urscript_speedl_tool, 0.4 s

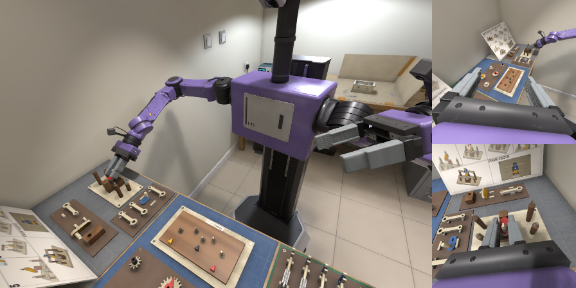R -420 473 527, -45 53 -72, -85 1 53, 21. L 191 211 266, -95 32 0, 10 29 95, 94. Base. Camera 537, -4 57 82, 100 7 0

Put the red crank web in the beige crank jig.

speedl(in_tool([-0.013, 0.001, 0.009, 0.00, 0.00, 0.00]), a=5) # right
rq_move(255) # right
speedl(in_tool([0.000, 0.000, 0.000, 0.00, 0.00, 0.00]), a=5) # left
rq_move(0) # left
set_base([0.000, 0.000, 0.000])
